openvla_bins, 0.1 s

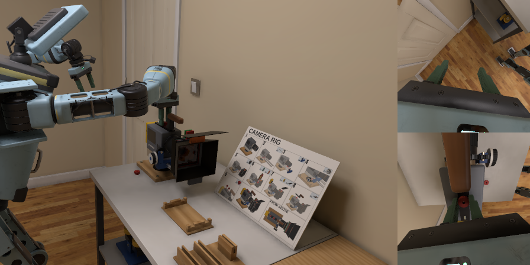R -148 -45 1427, -6 95 29, -74 15 -65, 24. L -557 -221 1653, 22 87 44, -36 50 -79, 70. Base. Camera 1474, 6 -95 -29

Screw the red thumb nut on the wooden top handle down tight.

128 128 128 126 168 140 0 128 128 128 128 128 128 162 128 128 128
